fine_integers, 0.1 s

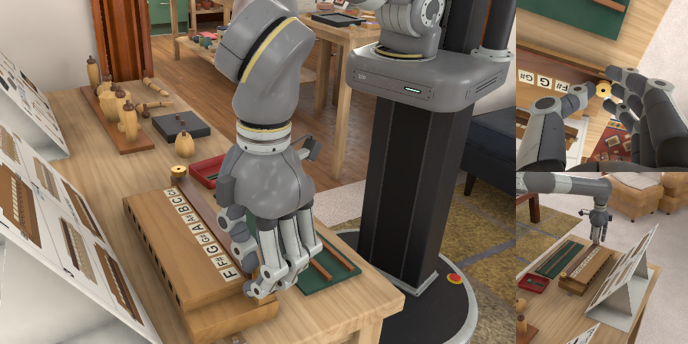R 744 200 79, 0 0 -100, 2 100 0, 21, tips 0 -21 175, 30 13 176, 0 23 178, -30 13 176. Camera 1087 528 476, -63 -62 -48, -71 71 1
74407,19978,7894,-373,-31388,-44,2131,0,-2126,17476,3034,1294,17589,0,2335,17838,-3034,1317,17572

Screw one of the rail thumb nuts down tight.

74419,20051,7917,-6898,-30702,-70,638,0,-1116,17105,3034,1274,17592,0,1312,17527,-3034,1343,17557
